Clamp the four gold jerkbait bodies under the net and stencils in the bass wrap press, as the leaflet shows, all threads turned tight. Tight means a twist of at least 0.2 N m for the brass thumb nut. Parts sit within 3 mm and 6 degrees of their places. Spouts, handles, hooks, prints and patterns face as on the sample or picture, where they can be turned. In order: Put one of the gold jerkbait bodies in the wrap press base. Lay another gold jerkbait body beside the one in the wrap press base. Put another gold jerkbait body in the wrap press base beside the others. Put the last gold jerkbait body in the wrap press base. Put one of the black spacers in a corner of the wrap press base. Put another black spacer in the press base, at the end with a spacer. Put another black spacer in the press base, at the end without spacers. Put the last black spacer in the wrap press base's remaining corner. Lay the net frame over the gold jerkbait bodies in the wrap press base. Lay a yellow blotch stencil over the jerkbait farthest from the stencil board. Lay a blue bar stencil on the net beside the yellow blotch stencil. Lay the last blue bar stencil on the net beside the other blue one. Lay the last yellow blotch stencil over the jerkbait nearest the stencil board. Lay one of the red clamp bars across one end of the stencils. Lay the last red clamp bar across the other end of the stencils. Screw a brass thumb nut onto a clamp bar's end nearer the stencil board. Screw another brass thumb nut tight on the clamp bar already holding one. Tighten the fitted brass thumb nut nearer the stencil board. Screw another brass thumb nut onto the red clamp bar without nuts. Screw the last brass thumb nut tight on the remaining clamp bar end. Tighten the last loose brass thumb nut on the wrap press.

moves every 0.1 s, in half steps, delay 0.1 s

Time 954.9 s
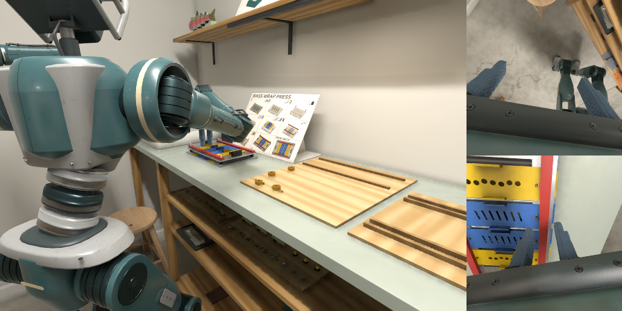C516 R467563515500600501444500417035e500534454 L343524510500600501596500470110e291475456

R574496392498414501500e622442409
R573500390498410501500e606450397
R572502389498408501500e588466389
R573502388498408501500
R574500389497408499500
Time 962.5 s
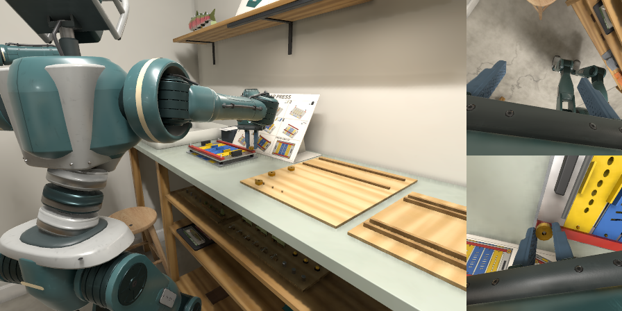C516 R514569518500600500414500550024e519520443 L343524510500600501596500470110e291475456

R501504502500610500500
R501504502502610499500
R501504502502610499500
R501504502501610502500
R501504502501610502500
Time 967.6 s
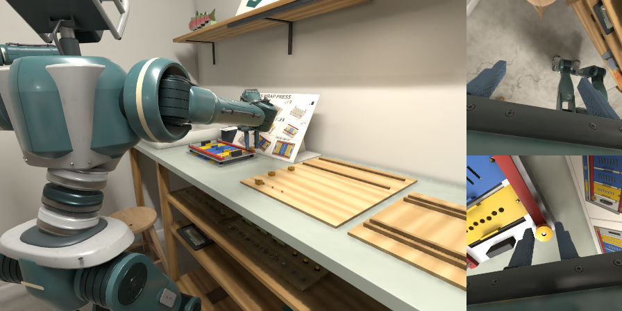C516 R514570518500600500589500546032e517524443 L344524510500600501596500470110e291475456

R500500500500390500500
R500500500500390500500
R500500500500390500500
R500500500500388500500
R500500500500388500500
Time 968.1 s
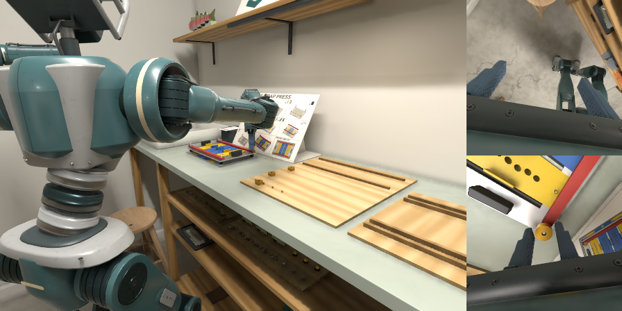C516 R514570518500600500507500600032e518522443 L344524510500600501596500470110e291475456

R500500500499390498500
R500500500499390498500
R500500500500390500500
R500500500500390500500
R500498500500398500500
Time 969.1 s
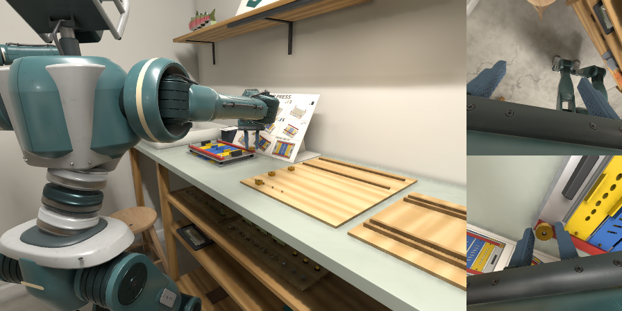C516 R514570518500600500403499523032e519519443 L344524510500600501596500470110e291475456

R500500500500544500500
R500500500500586500500
R500500500500606500500
R500500500500610500500e496512505
R500500500500610500500
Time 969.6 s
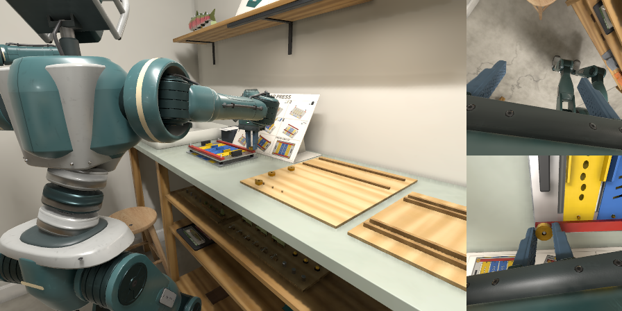C516 R514570518500600500434500575024e519520443 L344524510500600501596500470110e291475456

R500500500500610500500
R500500500500610500500
R500500500501610502500
R500500500501610502500
R501500502501610502500
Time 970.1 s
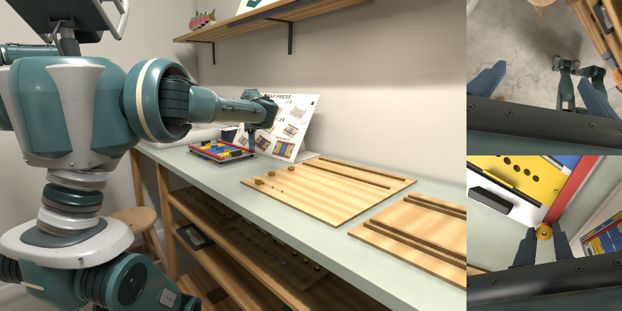C516 R514570518500600500529500596024e518522443 L344524510500600501596500470110e291475456

R501500502500610500500
R501500502500612500500
R501500502500612500500
R501500502500610500500
R501500502502610499500
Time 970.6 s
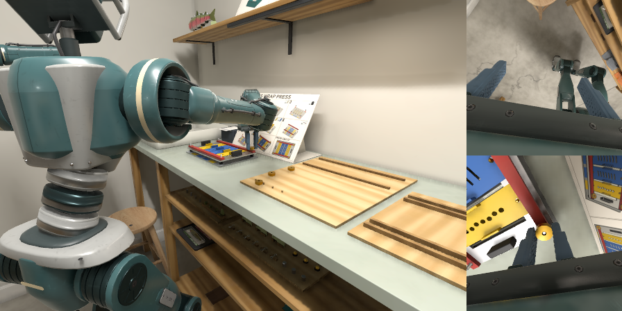C516 R514570518500600499597500526024e518524443 L344524510500600501596500470110e291475456

R501500502502610499500e496514500
R501500502502610499500
R501500502502610499500
R501500502502610499500
R501500502500610500500
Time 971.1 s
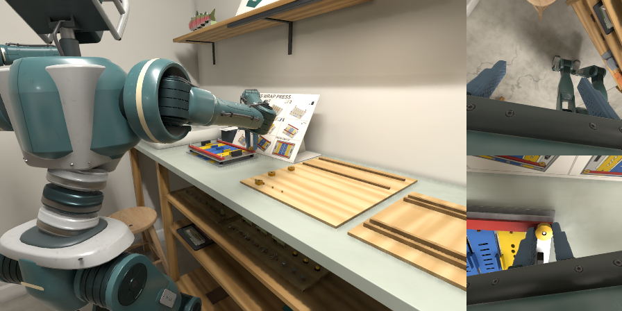C516 R514570518500600500573500432024e517526444 L344524510500600501596500470110e291475456

R501500502500610500500
R501500502502610499500
R503500501502610499500
R503500501502610499500
R503500501502612499500e492514502
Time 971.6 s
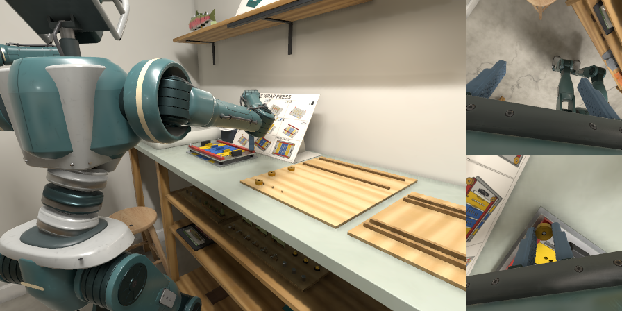C516 R514570518500600499481499402024e515528444 L344524510500600501596500471110e291475456

R503500501502612499500
R503500501502610499500
R503500501502602499500
R502500499502566499500
hold
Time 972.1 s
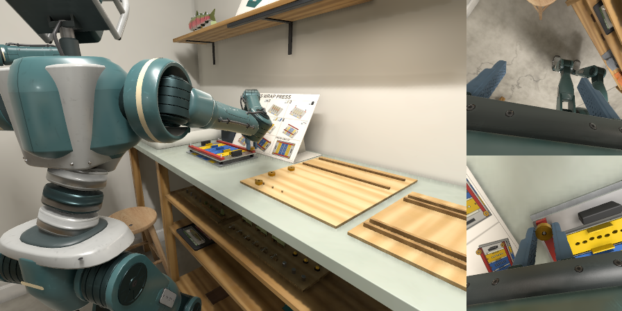C516 R514570518500600499409499459024e513531445 L343524510500600501596500471110e291475456

hold
hold
R502500499500454500510
R502500499500410500508
R500500500500390500500
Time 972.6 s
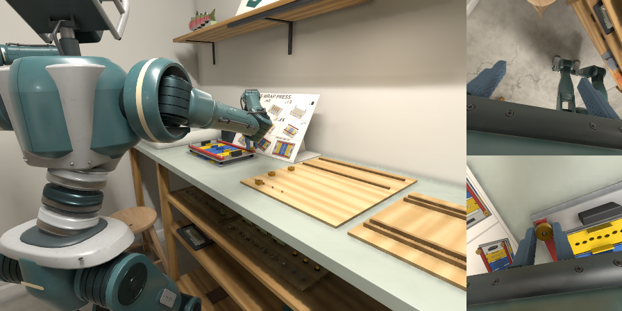C516 R514570518499600500417499445030e513531445 L344524510500600501596500470110e291475456

R498500501500388500500
R500500500500390500500
R500500500502390499500
R500500500502390499500e504496500
R500500500500390500500
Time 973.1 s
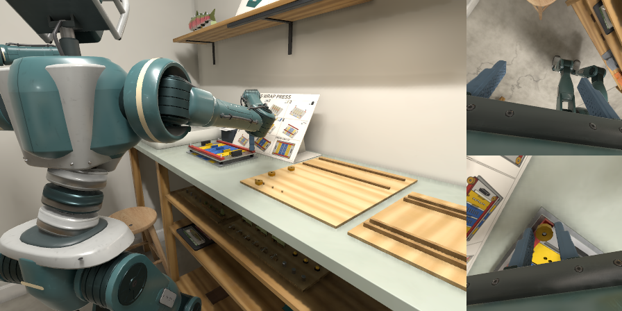C516 R514570518500600500503500400032e516528444 L344524510500600501596500470110e291475456

R500500500499390498500
R501498502499390498500
R500498500500388500500
R500500500500390500500
R500500500500390500500
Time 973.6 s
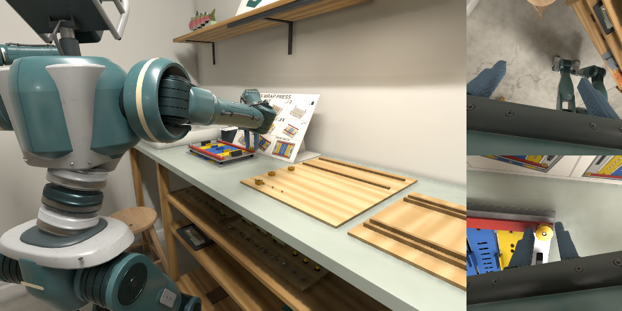C516 R514570518500600500587500450032e517526444 L344524510500600501596500470110e291475456

R500500500500390500500
R500500500500390500500
R500500500500390500500
R500500500500388500500
R500500500500388500500
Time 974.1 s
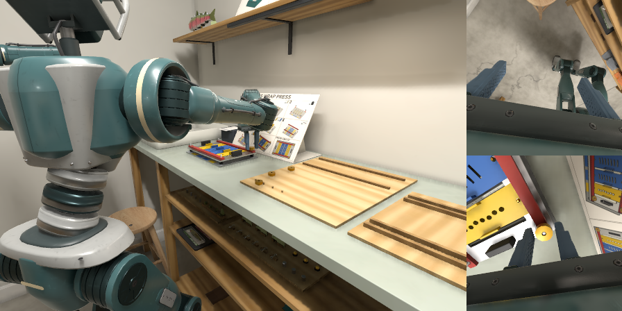C516 R514570518500600500588500547032e518523443 L344524510500600501596500470110e291475456

R500500500500390500500
R500500500500390500500
R500500500499390498500
R500498500499390498500
R500500500500390500500e499502503
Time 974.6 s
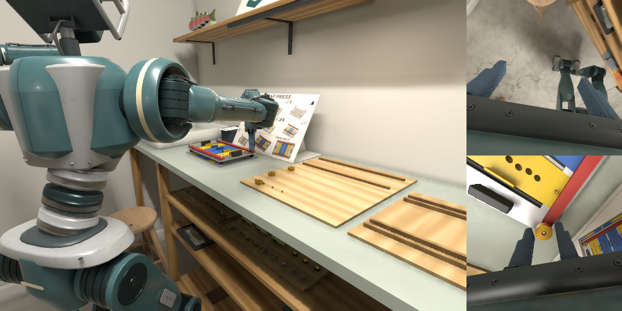C516 R514570518500600500506500600032e519521443 L344524510500600501596500470110e291475456

R500500500500390500500
R500502500500390500500
R500500500500390500500
R500500500500390500500
R500500500499396498500
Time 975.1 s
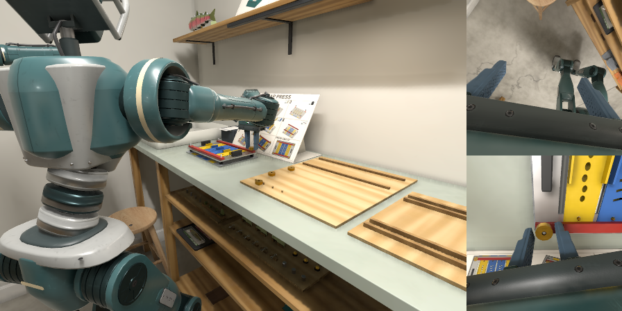C516 R514570518500600500418500558032e519520443 L344524510500600501596500470110e291475456

R500498500499434498500
R500500500500476500500
R500500500
hold
R500500500500508500480
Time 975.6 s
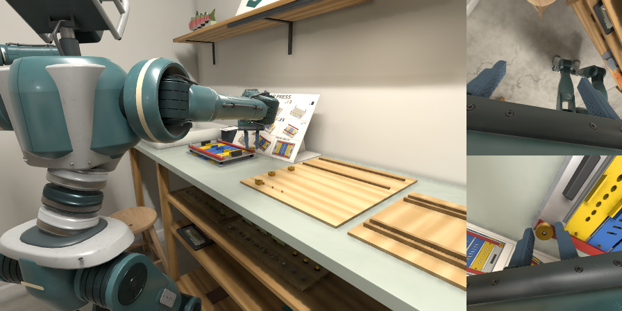C516 R514570518500600500402500522032e519520443 L344524510500600501596500470110e291475456

R500500500500546500500
R500500500500586500500
R500500500500606500500
R500500500500610500500
R500500500500610500500
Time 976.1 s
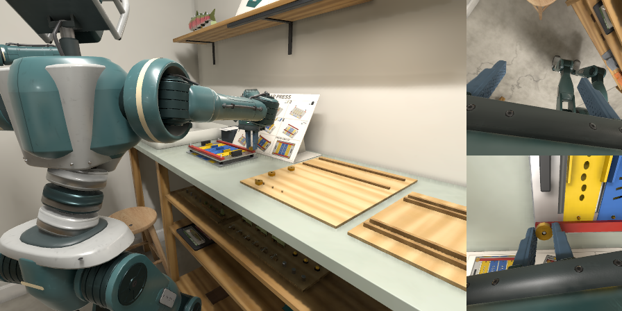C516 R514570518500600500433500575024e519520443 L344524510500600501596500470110e291475456

R500500500500610500500
R500500500501610502500
R500500500501610502500
R500500500500612500500
R501500502500612500500
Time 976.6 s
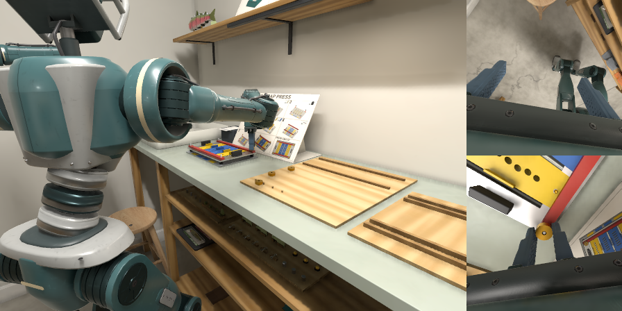C516 R514570518500600500528500596024e519521443 L344524510500600501596500470110e291475456

R501500502500610500500e494514501
R501500502500610500500
R501500502500610500500
R501500502502610499500
R501500502502612499500
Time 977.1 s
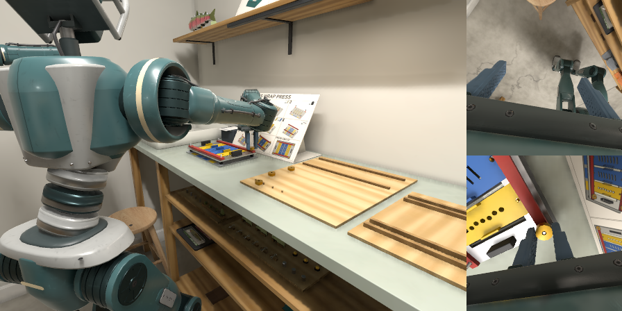C516 R514570518500600499596500527024e517524443 L344524510500600501596500470110e291475456

R501500502502612499500
R501500502502610499500
R501500502502610499500
R501500502502610499500
R501500502500610500500
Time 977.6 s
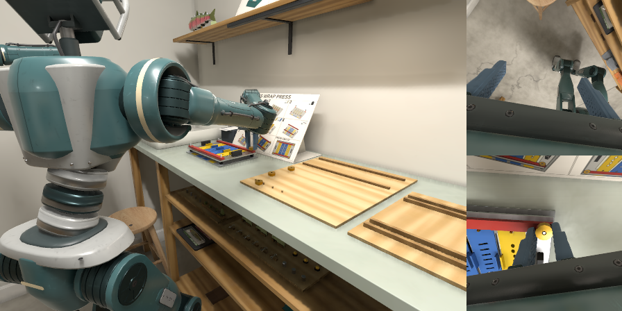C516 R514570518500600500573500432024e517526443 L344524510500600501596500470110e291475456

R501500502500610500500
R501500502502612499500
R503500501502612499500e492516502
R503500501502610499500
R503500501502610499500
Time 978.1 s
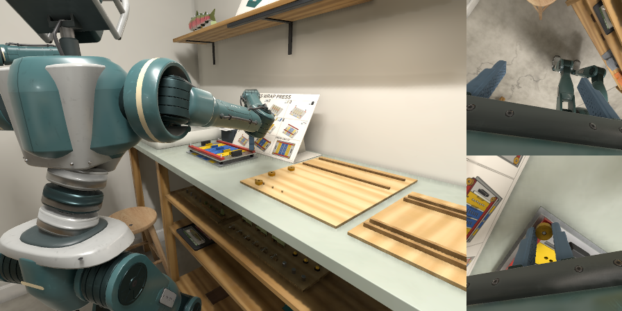C516 R514570518500600499481499402024e515529444 L344524510500600501596500470110e291475456

R503500501502610499500
R503500501502612499500
R503500501502604499500
R502500499502566499500
hold
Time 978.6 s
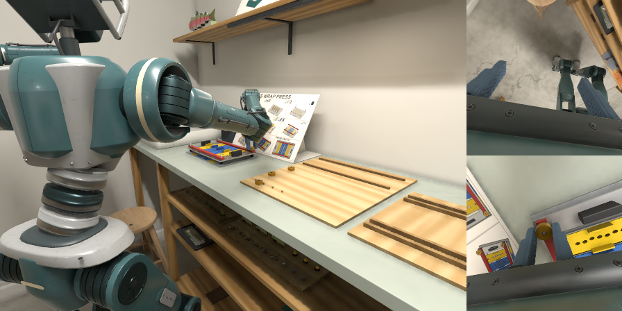C516 R514570518500600500409499460024e513531445 L343524510500600501596500471110e291475456

hold
R502500499500500500500
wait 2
R502500499500500500510
R502500499500500500509
hold
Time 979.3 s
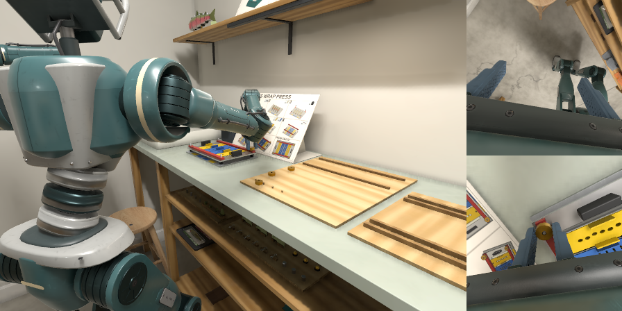C516 R514570518500600500407500464029e513532445 L344524510500600501596500470110e291475456

R498500501
hold
R498490501
R500478500
R500466500
R500460500
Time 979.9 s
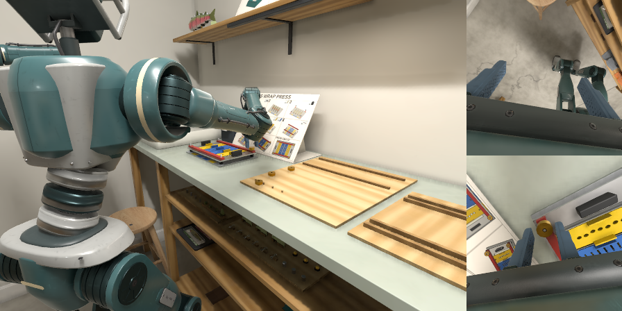C516 R514567518500600500407500464033e513531445 L344524510500600501596500470110e291475456

R500466500
R500478500
R500492500
hold
hold
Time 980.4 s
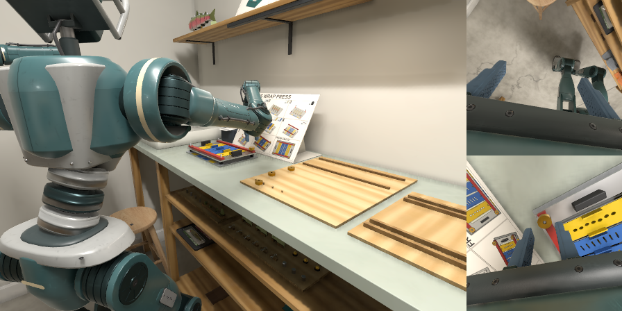C516 R514561518500600500407500464033e514528446 L344524510500600501596500470110e291475456

B501501500
B504505500
B508511500
B512517500
B516522500
B519526500
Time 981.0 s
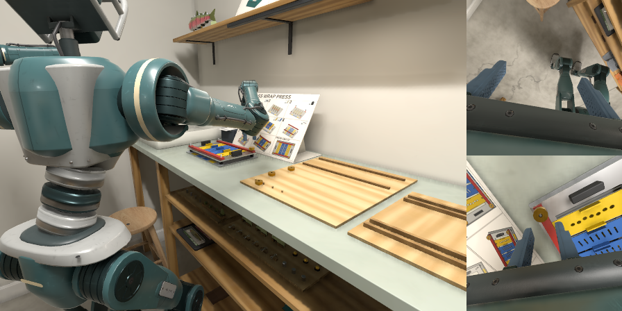C516 R511561522500600500407500464033e510528450 L341524514500600501596500470110e288475460

B522530500
B525533500
R498498501 B526535500
B527536500
B527537500
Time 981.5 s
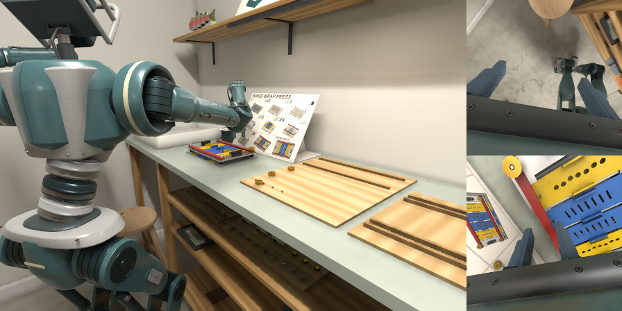C516 R499561539500600500407500464033e499527466 L329524531500600501596500470110e276475477

R500500500 B526536500
B525534500
B523532500
B521529500
B518524500
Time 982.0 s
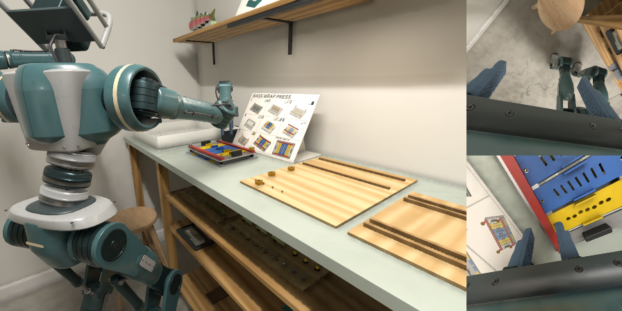C516 R485561557500600500407500464033e485527485 L315524550500600501596500470110e262475496

B515519500
B511514500
B506509500
hold
hold
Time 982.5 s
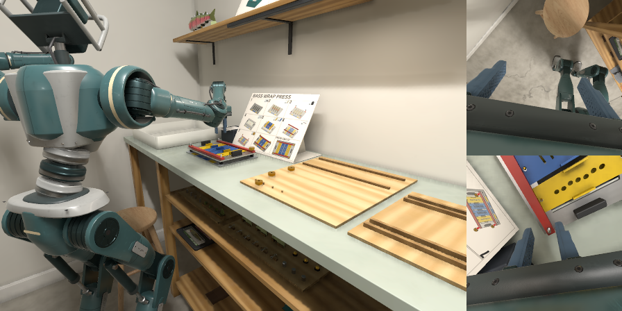C516 R478561567500600500407500464033e478527495 L308524560500600501596500470110e255475505

hold
hold
hold
hold
R501500497
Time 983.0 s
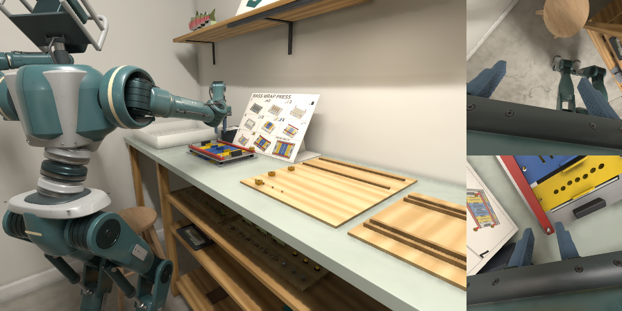C516 R478561567500600500407500464033e478527495 L308524559500600501596500471110e255475505

R508500489500494500500
R518500474500488500506
R535500451500476500500
R551500430500466500500e557506433
R562498412500458500500e574484410
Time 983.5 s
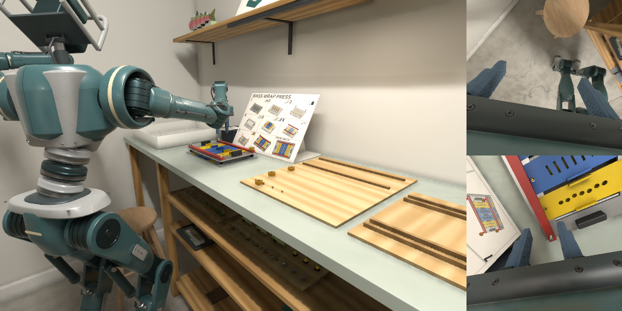C516 R482561561500600500411500455039e482529490 L308524559500600501596500470110e255475505

R566498403500452500500e577466395
R570498398498450501500e564470391
R570500398498452501500e548478395
R570500398498452501500
R568500399498450501500
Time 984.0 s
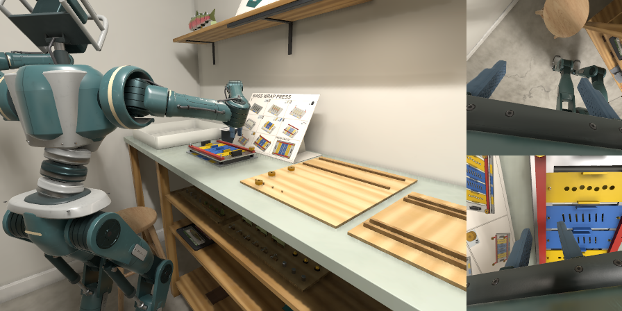C516 R500560536500600500437500422039e499523463 L308524559500600501596500470110e255475505

R570498398500450500500
R571498400500450500500
R570498398500450500500
R568500399498450501500
R568500399498452501500
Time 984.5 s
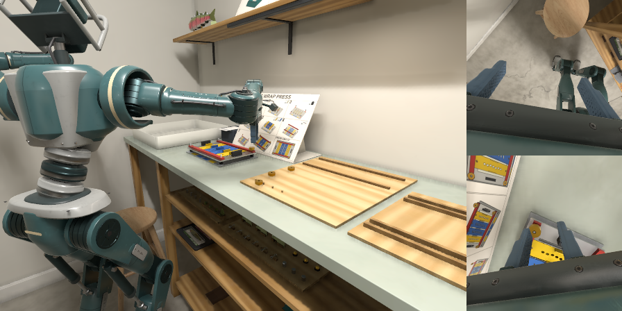C516 R519560509499600500478500402039e504516436 L308524559500600501596500471110e255475505

R571500400500452500500
R571500400500450500500
R569502401500450500500
R564516408500450500500
R557532419499450498500
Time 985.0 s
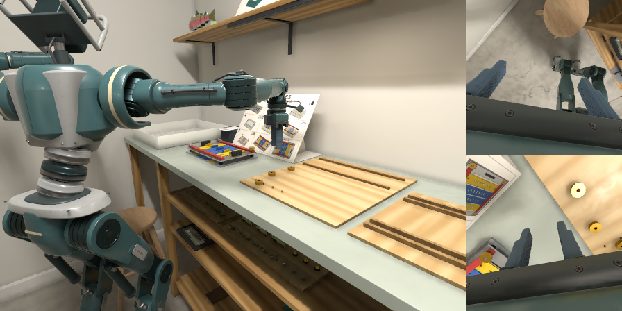C516 R538561482499600500523501403039e501504416 L308524559500600501596500471110e255475505

R538544443499454498500
R521550468500460500500
R509542488498474501500
R504528498500486500500
R500514500
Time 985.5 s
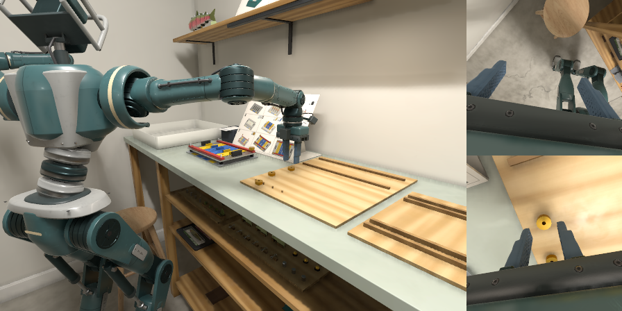C516 R547571469498600500557501418039e500501413 L308524559500600501596500471110e255475505

hold
hold
hold
R501510502497500499500e501514502 Le502508499
R501520502
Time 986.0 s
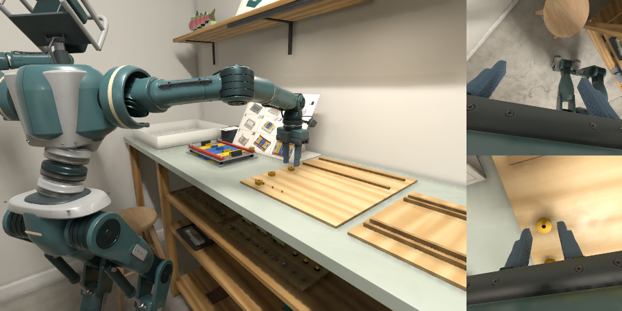C516 R547573469499600500558501419039e500501413 L308524559500600501596500471110e255474505

R499524503
R501518502
R500512500
hold
hold
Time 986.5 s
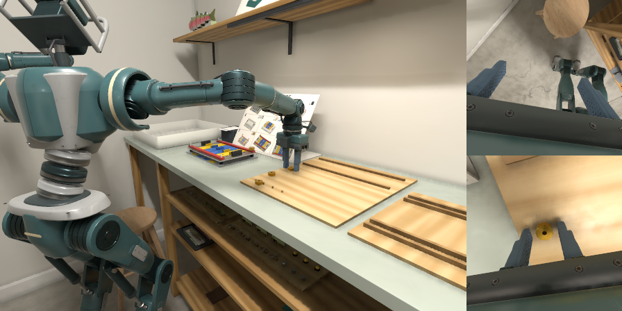C516 R547578469499600499558500419039e500504414 L308524559500600501596500470110e255475505

R500498500500500500476
R500500500
hold
hold
hold
hold
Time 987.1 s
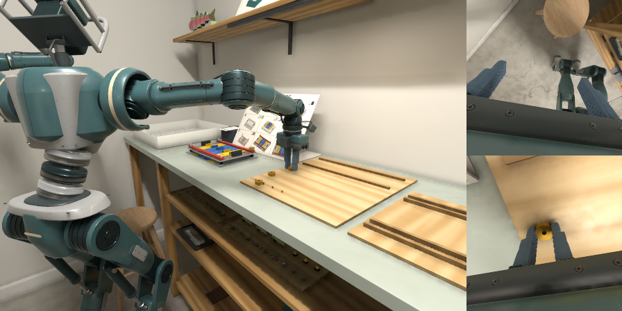C516 R547578469499600499558500419023e500504414 L308524559500600501596500470110e255475505

hold
R500500500500500500490
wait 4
R500482500
R498464501500494500500
R495446507500468500500
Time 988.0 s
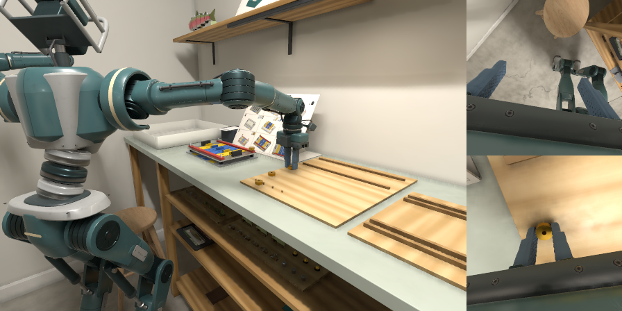C516 R547576469499600499559500419023e500504414 L308524559500600501596500470110e255475505

R489436517500438500500
R472440540500416500500
R455454563500404500500
R440474587500400500500
R432490601500402500500
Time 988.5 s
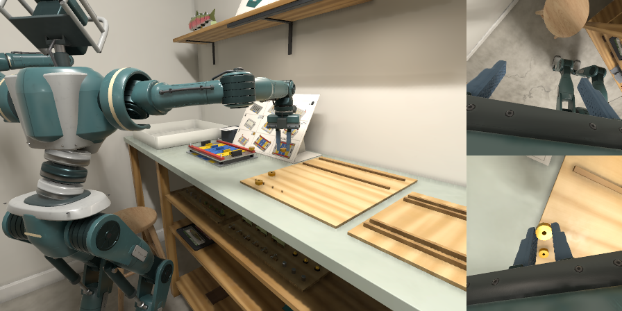C516 R540561480500600499596500474023e500504414 L308524559500600501596500471110e255475505

R426498608500402500500
R426500608500400500500
R426502608498398501500
R425502606498400501500e502542597
R425502609500400500500e496530598
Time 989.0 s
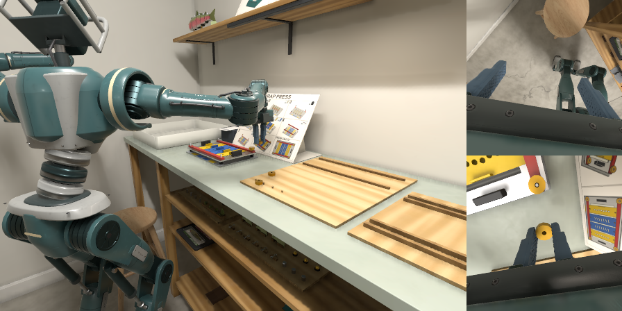C516 R520561508500600499579500562023e504518433 L308524559500600501596500470110e255475505

R425500609501400502500
R425502606501400502500
R425502606500400500500
R425500606500398500500
R426500608500398500500
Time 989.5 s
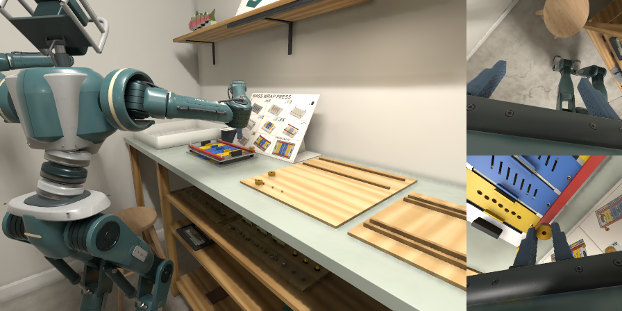C516 R500561537500600499498501600023e500524461 L308524559500600501596500471110e255476505

R427502605500402500500
R428502602500408500500
R432504598501416502500
R440508587501424502500
R457512564502434499500
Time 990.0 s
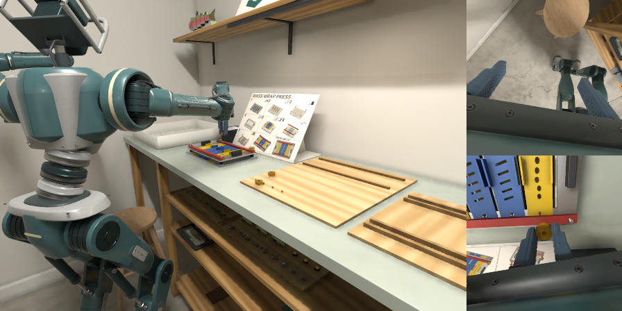C516 R481562564499600499423500564023e486522488 L308524559500600501596500471110e255476505

R473516539502442499500
R487518518500458500500
R497514506500476500500
R499508503
R500502500500498500500
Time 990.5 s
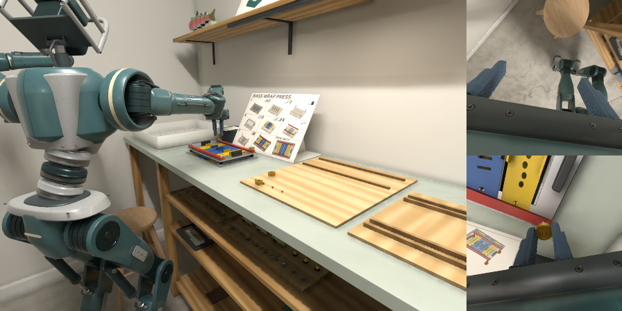C516 R476565572500600499405500530023e477520497 L308524559500600501596500470110e255476505

hold
hold
R502502499
R501506497501500502500
R501510497
R502510499
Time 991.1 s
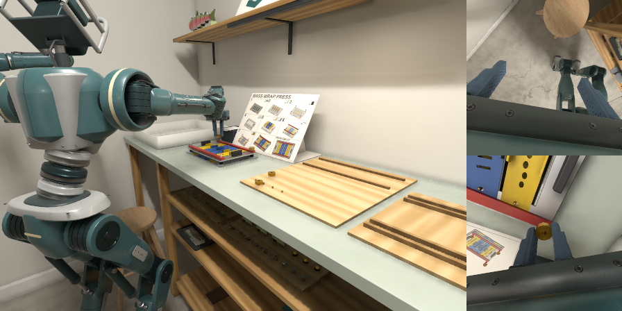C516 R476566572499600500405500530023e478521497 L308524559500600501596500471110e255476505

R500510500
R500510500
R500510500
R500510500
hold
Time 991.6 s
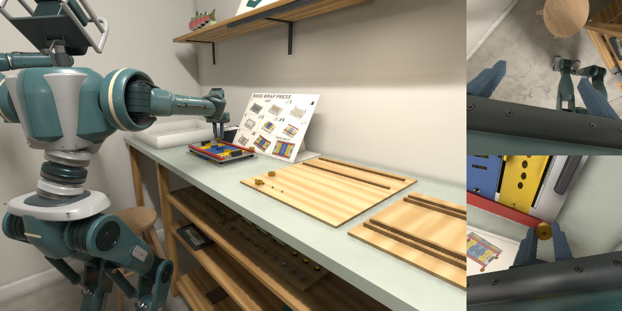C516 R476569572499600500405499530023e478522497 L308524559500600501596500471110e255476505

hold
R500502500500544500500
R500502500500588500500
R500502500500608500500
R500502500500610500500
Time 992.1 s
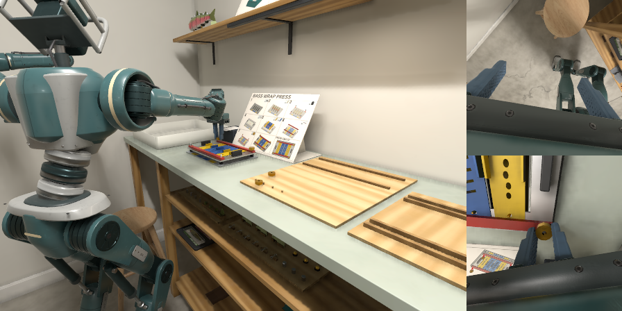C516 R476569572499600500424500566023e478523497 L308524559500600501596500470110e255476505

R500502500500610500500e494514501
R500502500500610500500
R500502500500610500500
R500502500500610500500
R500502500500610500500
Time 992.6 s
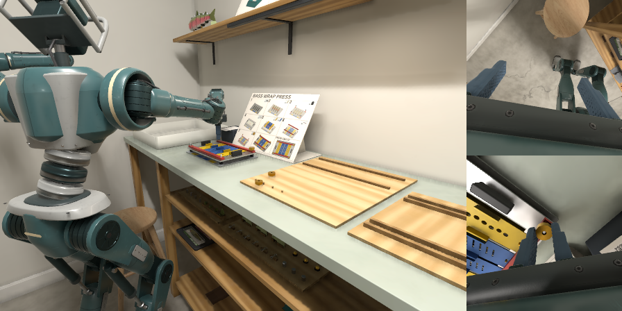C516 R476569572500600500516500599023e477525497 L308524559500600501596500470110e255475505

R500502500500610500500
R500502500500610500500
R500502500500608500500
R500502500500608500500e492514502
R501502502500610500500
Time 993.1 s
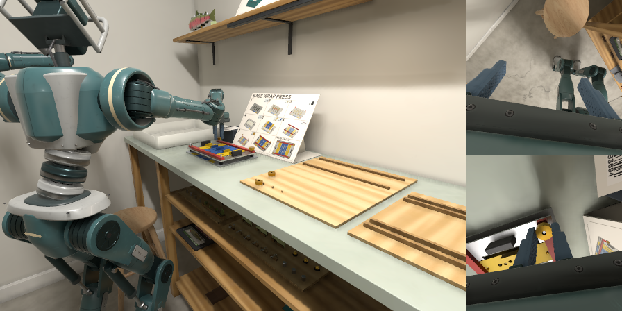C516 R476569571500600500592500540023e476527497 L308524559500600501596500471110e255475505

R501502502500610500500
R501502502500610500500
R501502502500610500500
R501502502500610500500
R503502501500610500500
